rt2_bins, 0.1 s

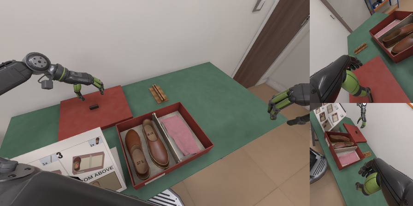R 387 -297 312, 0 -1 -100, 34 94 -1, 26, tips 15 26 124, 21 67 125, 4 67 125, -13 68 121, -27 70 109. L 427 415 192, 2 -3 -100, -67 74 -4, 72, tips 15 -3 124, 21 -90 125, 4 -91 126, -13 -91 121, -27 -91 109. Base. Head 14 49. Camera 96 22 619, 63 16 -76, 25 -97 0

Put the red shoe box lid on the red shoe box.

0 128 128 128 128 128 128 185 128 128 128 128 128 128 128 128 128 128 128 128 128 128 128 128 128 128 128 128 128 63 128 128 128 128 128 128 128 128 128 128 128 128 128 128 128 125 145 124 128 128
